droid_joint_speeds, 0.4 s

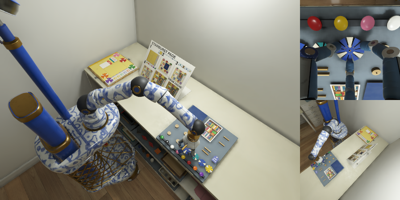R joints 44 56 -33 68 30 64 -136, 345 -515 44, 0 -1 -100, 52 85 0, 44, tips 0 -28 147, 27 15 146, -27 15 146. Torso joints 487. Base. Camera -74 -631 983, 43 44 -79, 72 -70 0

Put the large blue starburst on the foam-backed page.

[-0.01, -0.06, -0.01, 0.00, -0.03, 0.06, 0.02, 0.79, 0.000, 0.000, 0.000, 0.000, 0.000, 0.000, 0.000, 0.000, 0.000, 0.000, 0.000, 0.000, 0.000]
